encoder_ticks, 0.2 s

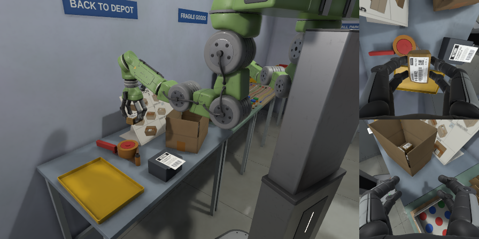R joints 26 21 60 15 98 -140 42, 580 -259 225, 6 71 -70, 100 -9 0, 80, tips 19 -48 147, 18 48 147, -18 48 147, -18 -48 146. L joints 23 -8 89 32 62 -149 70, 488 364 231, -2 -1 -100, -86 -51 2, 40, tips 18 27 146, 18 -28 146, -18 -28 146, -18 28 146. Torso joints 774. Base. Camera -355 609 614, 79 -46 -41, -49 -87 3
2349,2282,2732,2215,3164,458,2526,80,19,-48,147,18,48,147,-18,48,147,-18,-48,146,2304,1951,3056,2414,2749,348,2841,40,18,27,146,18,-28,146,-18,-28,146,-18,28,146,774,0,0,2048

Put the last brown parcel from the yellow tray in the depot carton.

2349,2281,2736,2213,3166,456,2529,80,18,-48,147,18,48,147,-18,48,147,-18,-48,147,2214,1923,3084,2427,2794,308,2992,25,18,18,144,18,-15,143,-18,-16,143,-18,15,143,773,0,0,2048
